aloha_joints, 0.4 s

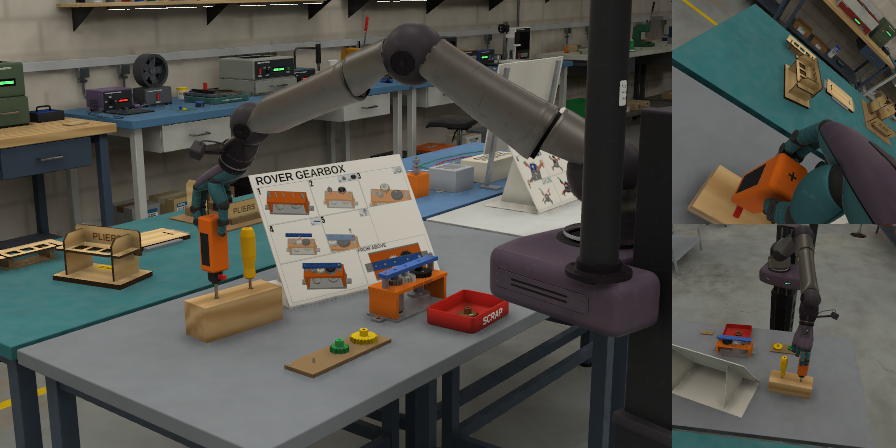R joints -37 59 -16 54 -2 34 25, 712 346 1092, 0 0 -100, 99 15 0, 35, tips 15 21 124, 24 71 125, 7 72 125, -10 40 61, -21 39 55. Torso joints 836. Base. Camera -861 1145 1523, 80 -55 -24, -57 -82 -2
[-0.645, 1.036, -0.271, 0.935, -0.031, 0.588, 0.444, 0.37, 0.015, 0.021, 0.124, 0.024, 0.071, 0.125, 0.007, 0.072, 0.125, -0.010, 0.040, 0.061, -0.021, 0.039, 0.055, 0.836, 0.000, 0.000, 0.000]

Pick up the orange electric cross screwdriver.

[-0.644, 0.883, -0.286, 0.943, -0.002, 0.725, 0.377, 0.21, 0.019, 0.063, 0.107, 0.021, 0.049, 0.118, 0.006, 0.050, 0.116, -0.010, 0.040, 0.058, -0.021, 0.039, 0.053, 0.836, 0.000, 0.000, 0.000]
